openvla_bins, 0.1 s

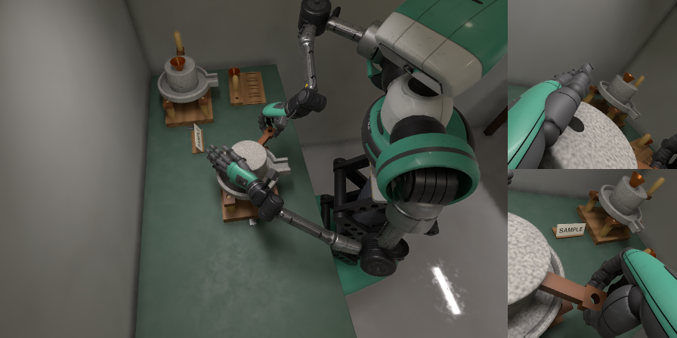R 51 -121 1011, -9 60 80, -76 -56 33, 25, tips 8 29 123, 17 68 126, 3 70 126, -14 63 122, -28 63 109. L -38 -55 965, 8 -67 74, 98 20 8, 29, tips 55 -104 74, 26 -142 99, 4 -153 102, -18 -145 98, -40 -123 85. Base. Camera 976, 0 -56 -83

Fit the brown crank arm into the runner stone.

128 128 128 128 128 128 29 128 128 128 128 128 128 128 128 128 128 128 128 128 128 128 128 128 128 128 128 128 78 128 128 128 128 128 128 128 128 128 128 128 128 128 128 128 128 128 128
